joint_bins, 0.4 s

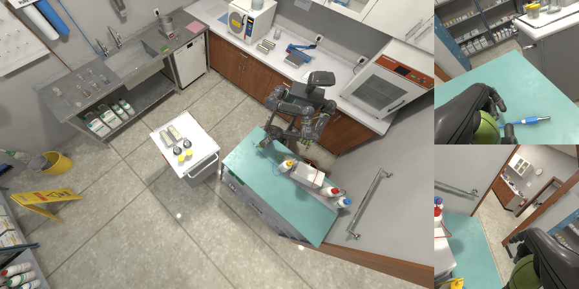R joints 117 13 -71 70 -103 79 -144, 568 23 468, 23 10 -97, 88 40 25, 72, tips 15 -12 123, 15 106 123, 7 43 74, -10 40 66, -21 39 60. L joints 76 -6 -86 75 49 -59 69, 486 -226 69, -11 -27 -96, -92 40 -1, 12, tips 18 -28 106, 17 -65 108, 7 -44 74, -10 -40 66, -21 -39 60. Torso joints 432. Base. Camera 1235 -370 1513, -38 -14 -91, -37 93 1

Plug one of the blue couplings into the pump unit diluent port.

128 128 128 129 128 128 129 189 128 128 128 128 128 128 128 128 128 128 128 128 128 128 128 126 126 130 122 130 137 129 31 128 128 128 128 128 128 128 128 128 128 128 128 128 128 128 129 128 128 128
